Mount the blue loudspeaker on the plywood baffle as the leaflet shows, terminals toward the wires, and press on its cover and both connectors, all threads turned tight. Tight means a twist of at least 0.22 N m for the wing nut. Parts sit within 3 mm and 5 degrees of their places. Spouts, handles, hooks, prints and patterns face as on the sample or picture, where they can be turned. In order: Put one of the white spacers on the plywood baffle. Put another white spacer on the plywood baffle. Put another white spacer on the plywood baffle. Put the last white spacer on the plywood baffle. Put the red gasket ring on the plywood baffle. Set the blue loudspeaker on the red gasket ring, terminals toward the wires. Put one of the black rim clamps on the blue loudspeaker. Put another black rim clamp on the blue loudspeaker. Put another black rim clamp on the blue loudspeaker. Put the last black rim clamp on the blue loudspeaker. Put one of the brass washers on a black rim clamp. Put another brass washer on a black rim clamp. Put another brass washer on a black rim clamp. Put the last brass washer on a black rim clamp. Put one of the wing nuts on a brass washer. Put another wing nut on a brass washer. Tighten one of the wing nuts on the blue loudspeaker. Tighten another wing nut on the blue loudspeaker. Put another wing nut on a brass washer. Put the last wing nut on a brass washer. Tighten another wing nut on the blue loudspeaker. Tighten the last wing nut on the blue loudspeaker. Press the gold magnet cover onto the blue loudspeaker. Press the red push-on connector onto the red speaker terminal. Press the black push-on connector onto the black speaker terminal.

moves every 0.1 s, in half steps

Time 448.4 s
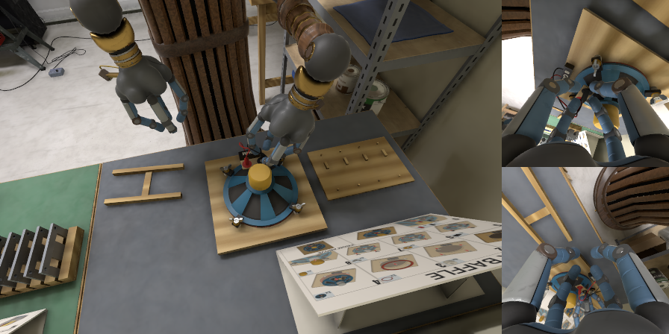C556 R439618367517598496588487547036t500472679i528500679m500528679r473500679e374560459 L505631349462592494592537490033t500525679i525500679m500472679r476500679e520571456

L500480500495518490500m500501500
L496472499493530483500m500502500
L494468498490540478500m500502499r496498501
L490470497491546474500r497498501
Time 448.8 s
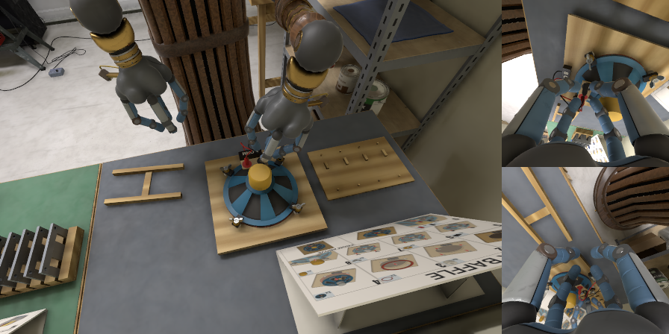C556 R439618367517598496588487547036t500472679i528500679m500528679r473500679e374560459 L505626348472596495591525468032t500525679i525500679m500474679r473500680e520571455

L488476498494548473500r501500500
L489482497495548474500m500501500r503501499
L487488494497548474500t500496500i496500500m500502500r505501499
L489494497501540477500t500494499i494500499m500505500r507501499
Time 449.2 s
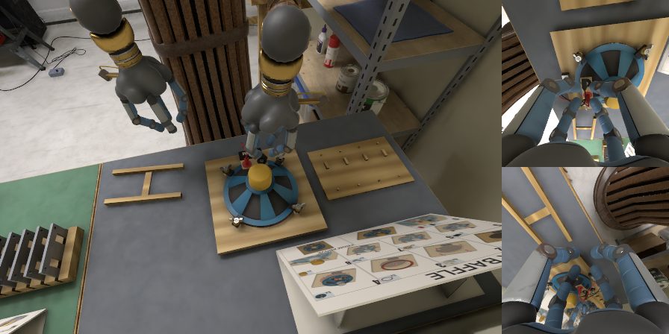C556 R439618367517598496588487547036t500472679i528500679m500528679r473500679e374560459 L503622347491600499576506435029t500524679i525500679m500475679r474500679e519570450

L492498498501530484500t500494500
L496504501501518490500t500494500i494500500m500505500r506500500
L498512501500508494500t500495500m500505500r505500500
L499514502t500494500i495500500m500505500r505500500
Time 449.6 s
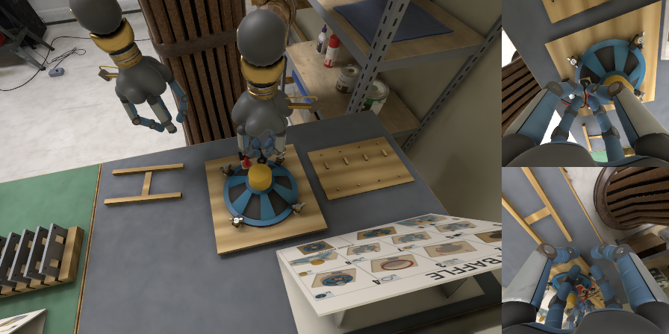C556 R439618367517598496588487547036t500472679i528500679m500528679r473500679e374560459 L502623347500600500565500424016t500516679i518500679m500481679r481500679e518570448

L501512504t500494500i494500500m500505500r506500500
L501510504499500502500t500495500i494500500m500506500r506500500
L501510502t500494500i494500500m500506500r506500500
L501510502500500500500t500494499i493501499m500506499r506500499
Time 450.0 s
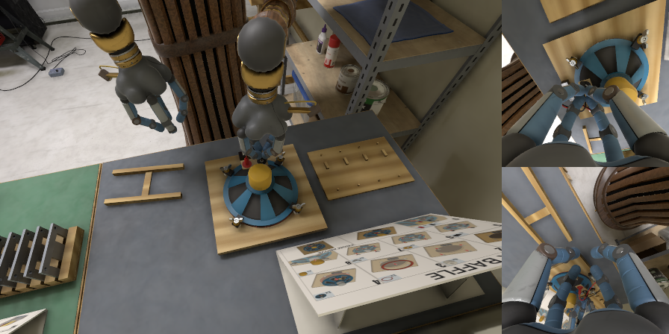C556 R439618367517598496588487547036t500472679i528500679m500528679r473500679e374560459 L502626347500600500565500424005t500511680i513499680m500487680r487500680e518570449

L499512502t500493499i492501500m500507499r507500499
L499512502t500491499i490501500m500508499r509500500
L501510502t500492499i489501498m500509500r510500500
Lm500511499r511500498
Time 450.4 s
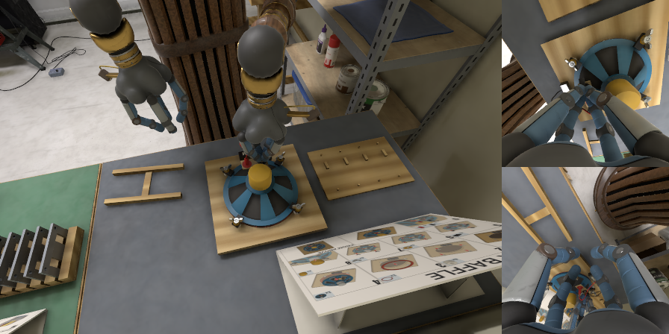C556 R439618367517598496588487547036t500472679i528500679m500528679r473500679e374560459 L502629347500600500565500424002t500510683i511499684m500488683r488499684e518570449

Lt500490495i488501494m500510494r512501494
Lt500485493i482501492m501516490r519500491
Lt500480490i475500487m501523485r525500486
Lt500495496i496501495m500506496r504500495
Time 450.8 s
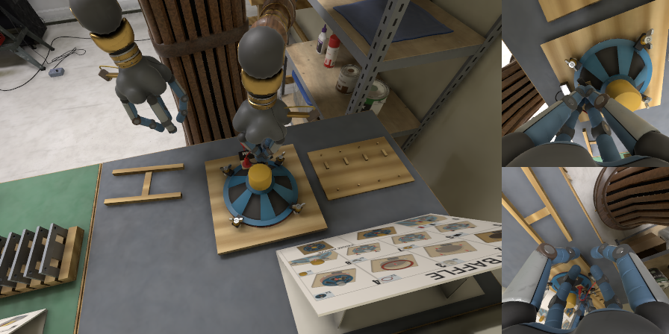C556 R439618367517598496588487547036t500472679i528500679m500528679r473500679e374560459 L502629347500600500565500424001t500509683i510499684m500489683r491499683e518570449

Lt500497495i496500495m500505496
Li496500495m501505496r503500495
hold
Lt500495497i492500495m501508496r508499495
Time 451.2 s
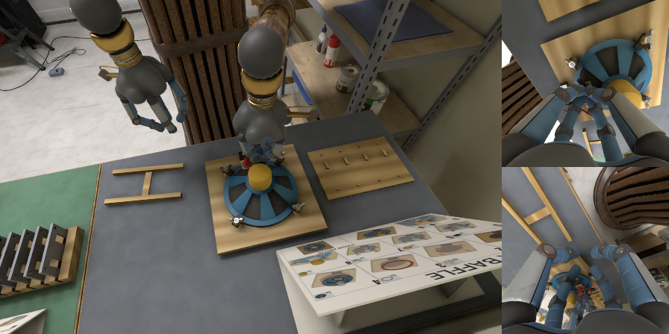C556 R439618367517598496588487547036t500472679i528500679m500528679r473500679e374560459 L502629347500600500565500424002t500510680i512499681m500489681r488499681e518570449

Lt500493497i490500495m500510495r510499495
Li490500495
L503496503498496508500t500498497i494500496m500505496r506500496
L507490504495490517500t500508499i505500498m500495498r495500498
L512486508493484531500t500517499i515500498m500485498r485500498
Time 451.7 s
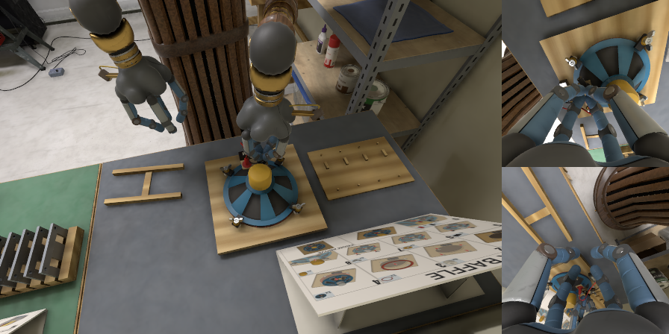C556 R439618367517598496588487547036t500472679i528500679m500528679r473500679e374560459 L503628347491600497569504427007t500514679i513500680m500487679r487499680e518571451

L518488510489478545500t500519500i517500498m500483499r483500498
L520492510489476551500t500511500i513500500m500487500r487500500
L520494510492476554500
L519498508494476555500
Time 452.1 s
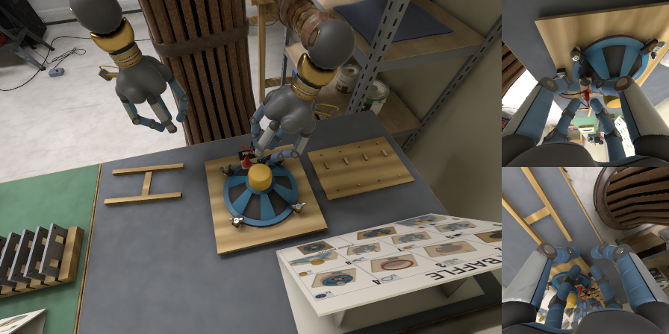C556 R439618367517598496588487547036t500472679i528500679m500528679r473500679e374560459 L506626348455588486575528440037t500528679i528499679m500472679r472499679e519572460

L516504509496478553500
L513504506499482546500
L509504505499488531500t500499500i499501500m500501500r501501500
L503502503499494516500
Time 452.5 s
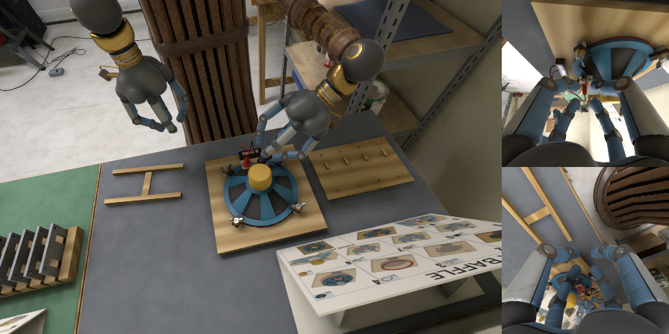C556 R439618367517598496588487547036t500472679i528500679m500528679r473500679e374560459 L507626349434572478570549448036t500528679i528500679m500472679r472500679e520572462

L501500504500498506500
hold
hold
hold
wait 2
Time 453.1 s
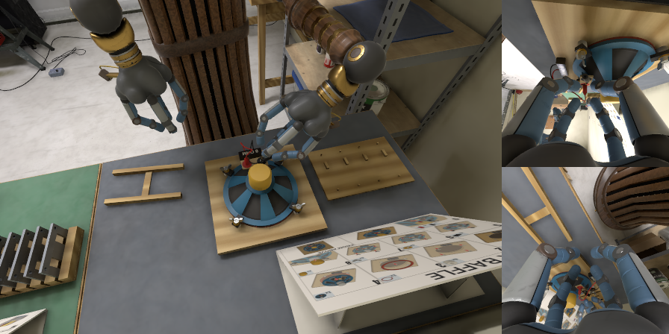C556 R439618367517598496588487547036t500472679i528500679m500528679r473500679e374560459 L507626349433571478570550448035t500527679i527500679m500473679r473500679e520572462

L498512501
L494524500
L494526500
L496522499
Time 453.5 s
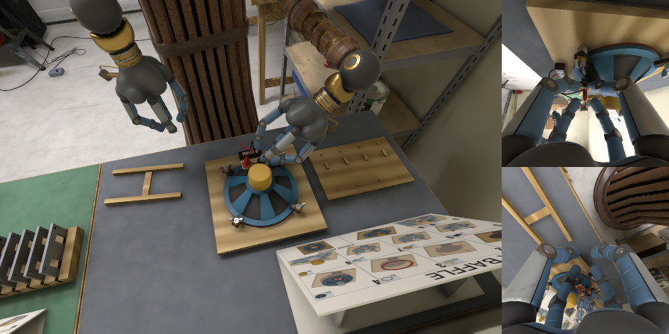C556 R439618367517598496588487547036t500472679i528500679m500528679r473500679e374560459 L506631349433571478569550448035t500527679i527500679m500473679r473500679e520572462

L498514499
hold
hold
Lt500496500i497500500m500502500r503500500
Lt500494500i495500500m500505500r505500500
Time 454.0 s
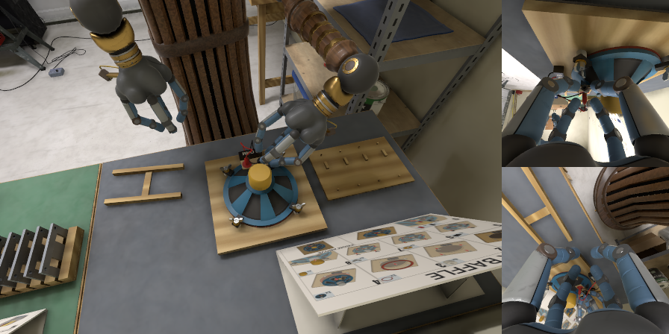C556 R439618367517598496588487547036t500472679i528500679m500528679r473500679e374560459 L506632348433571478569550448034t500527679i527500679m500473679r473500679e521572462

Lt500494500i494500500r505500500
L499500502t500494500i494500500m500505500r505500500
Lt500494500i494500500m500505500r505500500
Lt500499499i499500499m500505500r505500500
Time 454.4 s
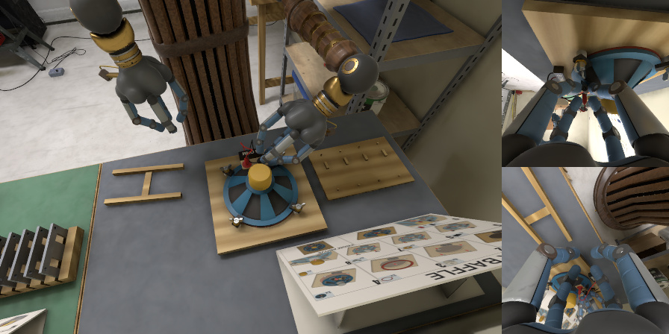C556 R439618367517598496588487547036t500472679i528500679m500528679r473500679e374560459 L506632348433571478570550448021t500519680i521500680m500479679r479500679e521572462

Lm500505500r506500500
Lm500505500r506500500
Lm500505500r506500500
Lm500506500r506500500
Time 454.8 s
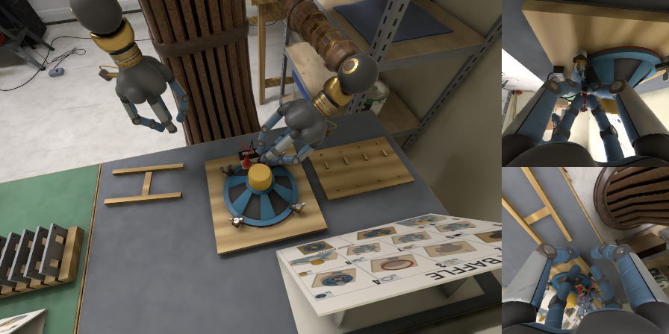C556 R439618367517598496588487547036t500472679i528500679m500528679r473500679e374560459 L506632348433571478570550448017t500520679i521500679m500484679r486500680e520572462

Lm500506499r506500499
Lm500506499r507500499
Lm500506499
Lm499503499r503499499
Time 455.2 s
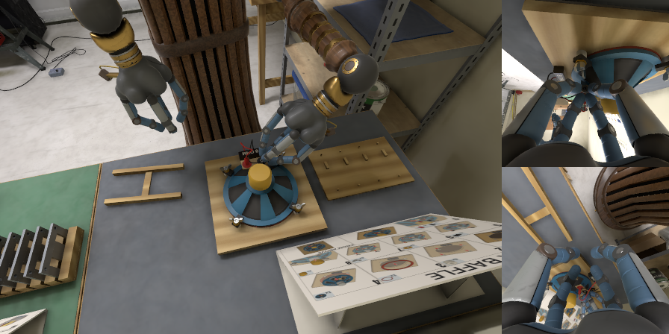C556 R439618367517598496588487547036t500472679i528500679m500528679r473500679e374560459 L506632348433571478570550448012t500520679i522500679m501489680r490501680e520572462

Lt500496498i494500497m499506496r507499495
Lt500493497i489500495m498511493r512499493
Lt500491495i487500493m498514491r515499490
Lt500495497i490501495m498508495r510499494
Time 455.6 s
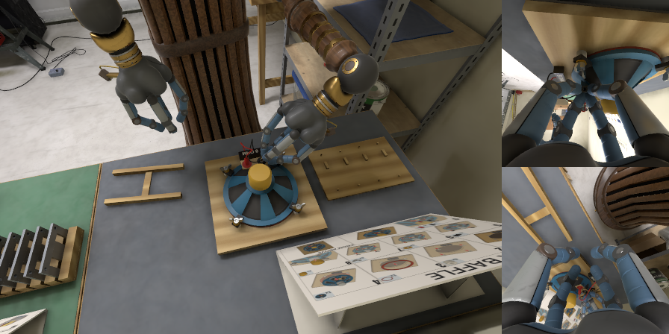C556 R439618367517598496588487547036t500472679i528500679m500528679r473500679e374560459 L506632348433571478570550448005t500518678i520499678m502493677r493502678e520572462

L499500502t500496498
Lr509498495
Li491502496
hold
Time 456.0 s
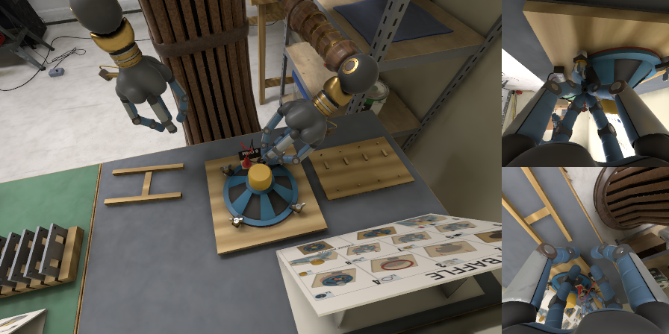C556 R439618367517598496588487547036t500472679i528500679m500528679r473500679e374560459 L506632348433571478570550448006t500518678i519499678m502493677r493502678e520572462

hold
L499484502t500493496i489502494m498510494r512498492
L499468504t500492496i487502493m498511493r514498491
L502462513501502498500t500495497i493502496m498507496r509498494
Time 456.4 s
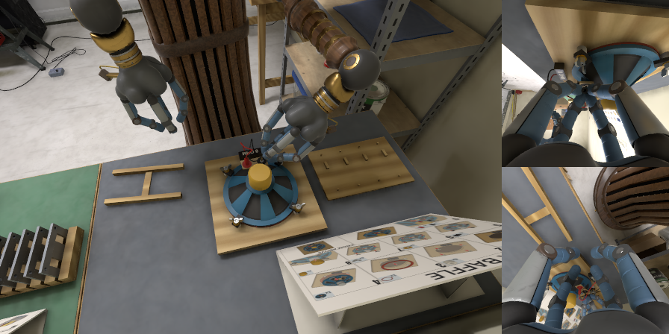C556 R439618367517598496588487547036t500472679i528500679m500528679r473500679e374560459 L506629349433571478570550448004t500517677i518498677m503494676r494503677e520572462

L507466525501504498500t500496498i493503497r508497495
L508478530501504498500t500495498r509497495
L506490527501504496500t500494497i491503495m497508495r510497494
L502496520t500495497i492503496m497507496r509497495
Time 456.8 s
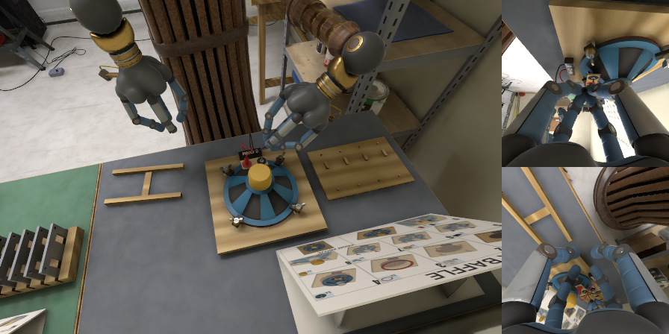C556 R439618367517598496588487547036t500472679i528500679m500528679r473500679e374560459 L508624354434573480570548447004t500518678i519498678m503494676r494503677e519572466

L500498513m497506496r508497495
L502498507
hold
hold
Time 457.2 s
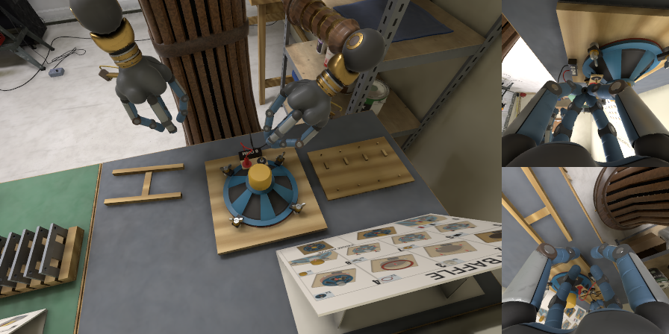C556 R439618367517598496588487547036t500472679i528500679m500528679r473500679e374560459 L508624356434573481570548447004t500518677i518498677m503494676r494503677e519572467

hold
hold
Li493504497
hold
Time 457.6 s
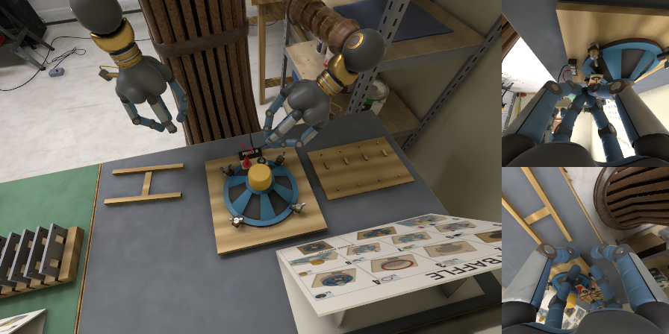C556 R439618367517598496588487547036t500472679i528500679m500528679r473500679e374560459 L508624356434573481569548447004t500518677i519498678m503494676r494503677e519572467

hold
L503502518501502498500
L505508537
L512514558499504498500
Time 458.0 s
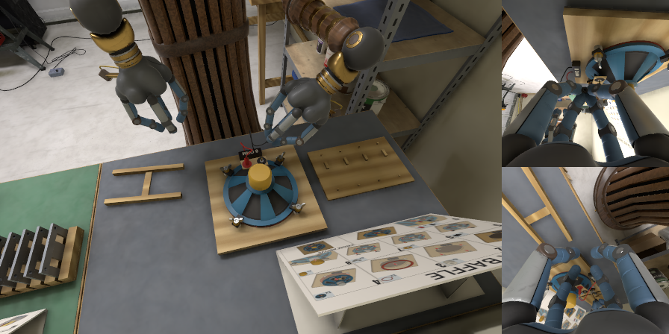C556 R439618367517598496588487547036t500472679i528500679m500528679r473500679e374560459 L509625359435574482569548446005t500518677i519499678m503494676r494503677e518572470

L516520572499506496500
L521526575501506496500
L525532575503506497500
L533538564501506496500
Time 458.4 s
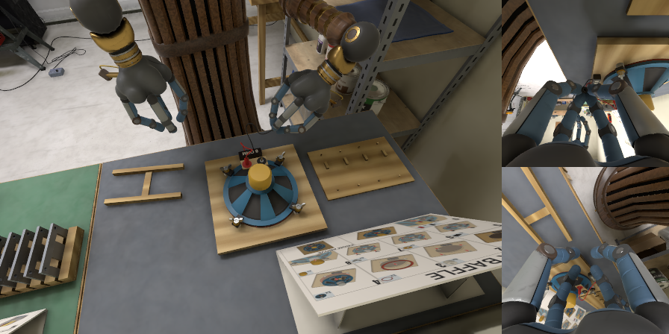C556 R439618367517598496588487547036t500472679i528500679m500528679r473500679e374560459 L513631375436576485568546444005t500518677i519499678m503494676r494504677e514571480

L536546553501506496500
L538550539503504497500t500496498i492504496
L537552528503504497500i491504495m497507496r508497495
L530544518501504496500t500494497i489504494m497508495r510496494
